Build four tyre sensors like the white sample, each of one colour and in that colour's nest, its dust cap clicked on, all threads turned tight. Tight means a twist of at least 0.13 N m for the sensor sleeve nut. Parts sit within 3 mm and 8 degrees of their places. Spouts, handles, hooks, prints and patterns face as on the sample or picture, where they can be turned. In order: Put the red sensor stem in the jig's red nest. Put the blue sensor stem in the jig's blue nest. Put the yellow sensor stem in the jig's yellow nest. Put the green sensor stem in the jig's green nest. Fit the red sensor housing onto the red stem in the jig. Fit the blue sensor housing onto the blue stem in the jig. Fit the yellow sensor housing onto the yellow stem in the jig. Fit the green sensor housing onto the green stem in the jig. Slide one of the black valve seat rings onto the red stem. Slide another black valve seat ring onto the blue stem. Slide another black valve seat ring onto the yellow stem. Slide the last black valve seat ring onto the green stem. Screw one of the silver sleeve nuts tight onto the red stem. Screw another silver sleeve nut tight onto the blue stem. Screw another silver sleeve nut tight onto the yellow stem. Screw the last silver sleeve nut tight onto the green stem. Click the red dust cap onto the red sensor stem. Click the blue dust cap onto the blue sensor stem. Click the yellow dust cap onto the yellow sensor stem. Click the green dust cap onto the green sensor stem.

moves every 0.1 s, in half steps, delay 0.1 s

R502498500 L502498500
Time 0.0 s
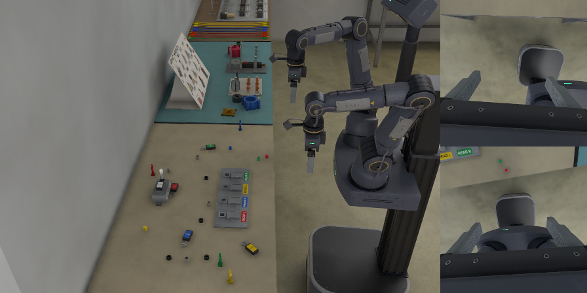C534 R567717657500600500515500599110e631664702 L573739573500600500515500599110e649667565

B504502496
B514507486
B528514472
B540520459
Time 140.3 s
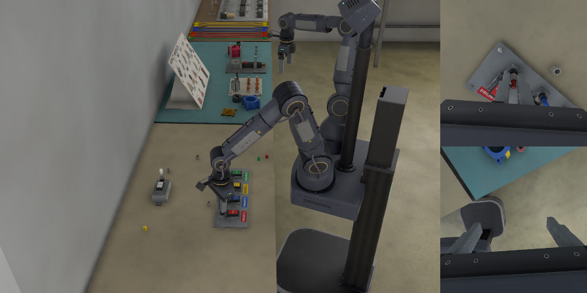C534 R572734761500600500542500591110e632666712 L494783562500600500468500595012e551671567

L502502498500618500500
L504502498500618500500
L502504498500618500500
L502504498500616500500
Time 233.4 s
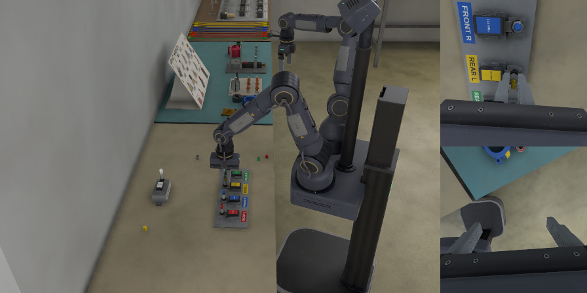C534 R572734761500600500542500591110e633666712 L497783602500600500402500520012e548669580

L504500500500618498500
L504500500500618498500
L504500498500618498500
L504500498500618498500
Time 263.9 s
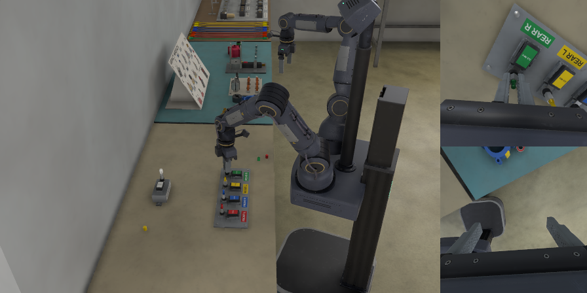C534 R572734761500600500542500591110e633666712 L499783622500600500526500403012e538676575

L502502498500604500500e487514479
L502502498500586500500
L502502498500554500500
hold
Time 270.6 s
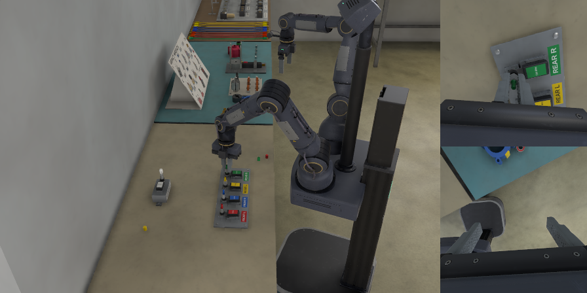C534 R572734761500600500542500591110e633666712 L499783622500600499580500440012e538675576

L502502496500618500500
L502502498500616500500
L502502498500616500500
L502502498500618500500e485516479
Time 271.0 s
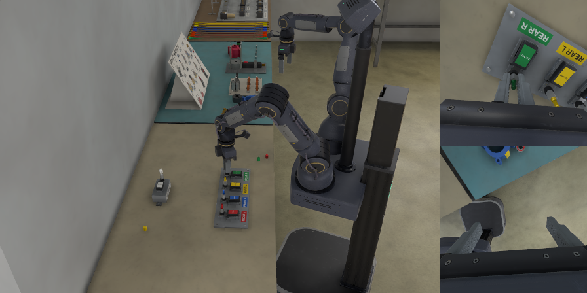C534 R572734761500600500542500591110e633666712 L499783622500600500508500400012e537677573

L502502498500614500500
L502502498500590500500
L502502498500544500500
L502502500500514500500
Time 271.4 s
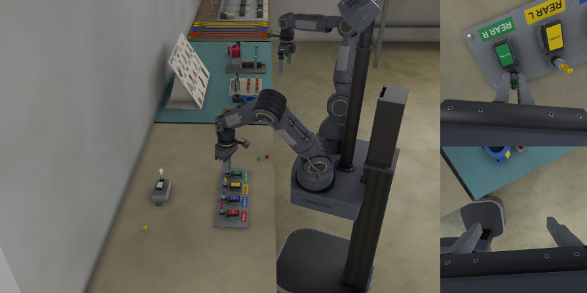C534 R572734761500600500542500591110e633666712 L499783622500600500443500418012e535679569

hold
hold
L502502498500498500510
hold
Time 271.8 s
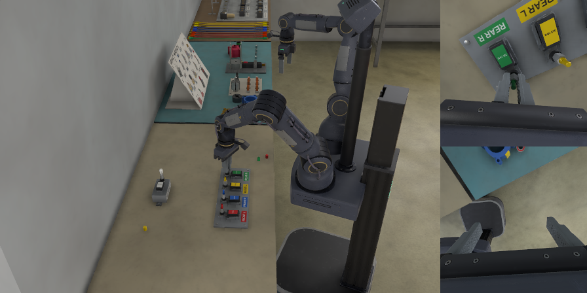C534 R572734761500600500542500591110e633666712 L499783622500600500440500420012e535679569

hold
hold
L502498500500474500500
L502498500500430500500
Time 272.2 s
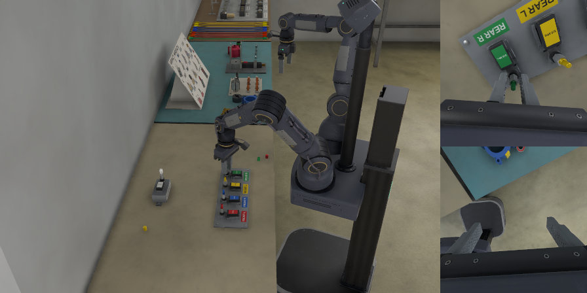C534 R572734761500600500542500591110e633666712 L499784622500600500446500416022e535679570

L500498500500396500500
L502498500500384500500
L502498500500384500500
L502498500500380500500
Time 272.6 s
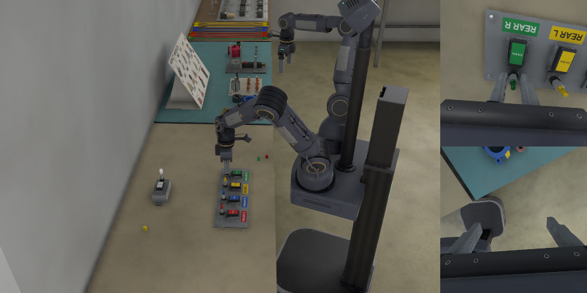C534 R572734761500600500542500591110e633666712 L499784622500600500520500402022e537677573

L500498498500382502500
L500498498500382502500
L502500500500382500500
L502500500500382500500
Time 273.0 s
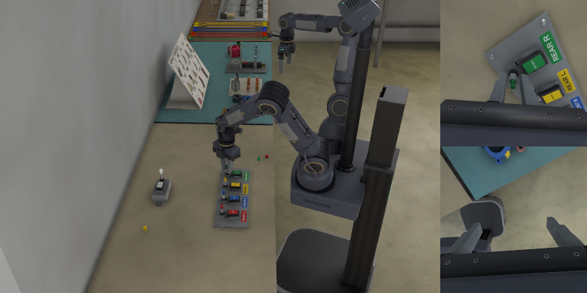C534 R572734761500600500542500591110e633666712 L499784622500600500581500441022e538675576

L502498500500384500500
L502498498500384500500
L502498498500382500500
L502498498500382500500
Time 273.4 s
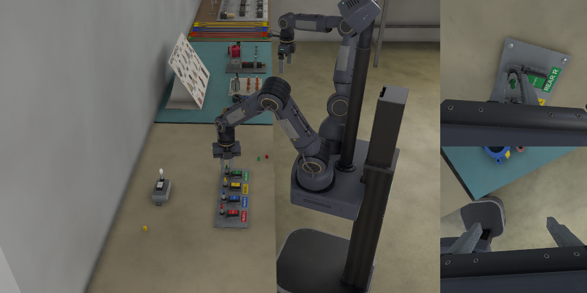C534 R572734761500600500542500591110e633666712 L499784622500600499598500520022e540673580

L502498500500382500500
L502498500500384500500
L500500500500384500500
L500500500502382500500
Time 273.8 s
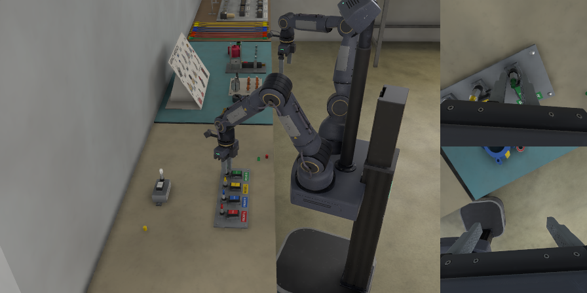C534 R572734761500600500542500591110e633666712 L499784622501600500541500591022e542671584

L502498498500382500500
L502498498500382500500
L502498498500382500500
L502500500500382500500
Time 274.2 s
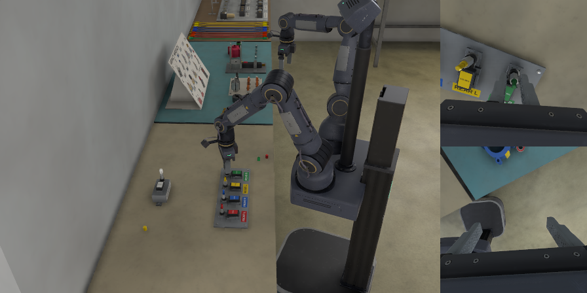C534 R572734761500600500542500591110e633666712 L499783622501600500459500591022e544670588

L502498500500384500500
L502498500500384502500e507496516
L502498498500382502500
L502500498500380500500
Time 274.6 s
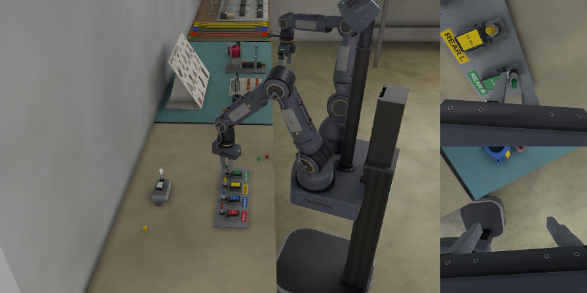C534 R572734761500600500542500591110e633666712 L499783622500600500409500542022e545669591

L502498500500382500500
L500498500500380500500
L500498498500382500495
L502500498500382500500
